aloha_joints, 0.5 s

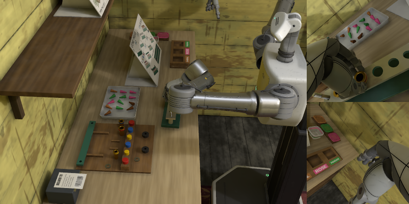R joints 72 134 -57 111 -93 86 -115, 347 -610 332, 0 0 -100, 42 -91 0, 104, tips 9 -10 133, 25 112 135, 7 113 135, -11 113 131. L joints 91 28 -91 125 50 -91 122, 529 -77 81, 1 -1 -100, -100 -4 -1, 22, tips 15 -30 134, 26 -67 136, 6 -68 135, -11 -47 60. Torso joints 640. Base. Camera 447 1370 1189, 10 -78 -61, -99 -12 0
[1.592, 0.489, -1.594, 2.174, 0.870, -1.597, 2.137, 0.21, 0.015, -0.030, 0.134, 0.026, -0.067, 0.136, 0.006, -0.068, 0.135, -0.011, -0.047, 0.060, 1.249, 2.334, -1.001, 1.943, -1.617, 1.499, -2.008, 1.00, 0.009, -0.010, 0.133, 0.025, 0.112, 0.135, 0.007, 0.113, 0.135, -0.011, 0.113, 0.131, 0.640, 0.000, 0.000, 0.000]

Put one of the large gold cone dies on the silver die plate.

[1.590, 0.489, -1.595, 2.175, 0.867, -1.597, 2.138, 0.23, 0.015, -0.029, 0.134, 0.026, -0.068, 0.136, 0.006, -0.069, 0.135, -0.011, -0.046, 0.060, 1.249, 2.334, -1.001, 1.943, -1.617, 1.499, -2.008, 1.00, 0.009, -0.010, 0.133, 0.025, 0.112, 0.135, 0.007, 0.113, 0.135, -0.011, 0.113, 0.131, 0.640, 0.000, 0.000, 0.000]
